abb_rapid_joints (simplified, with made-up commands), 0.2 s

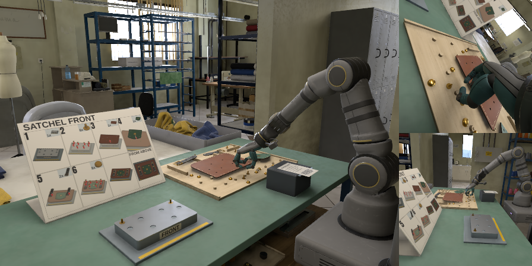R joints 5 15 -11 117 65 33 -95, 500 -20 40, 6 4 -100, 87 49 7, 5, tips 14 27 90, 15 52 92, 5 36 62. Torso joints 497. Base. Camera -164 855 450, 70 -68 -24, -70 -72 -1
MoveAbsJ [4.9,15.1,-10.7,116.8,64.7,33.5,-95.1], v10, fine, tool0;
g_MoveTo 4.5;
Set_thumb [14.3,26.9,90.2];
Set_index [14.8,51.9,92.1];
Set_middle [4.8,36.2,62.2];
Set_torso [496.6];
Set_base [0.0,0.0,0.0];

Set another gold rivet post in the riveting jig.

MoveAbsJ [5.1,15.7,-9.1,119.3,69.0,31.2,-99.5], v80, fine, tool0;
Set_thumb [14.4,27.0,90.2];
Set_index [14.7,51.7,92.0];
Set_middle [4.7,36.4,62.5];
Set_base [0.1,-0.1,0.0];
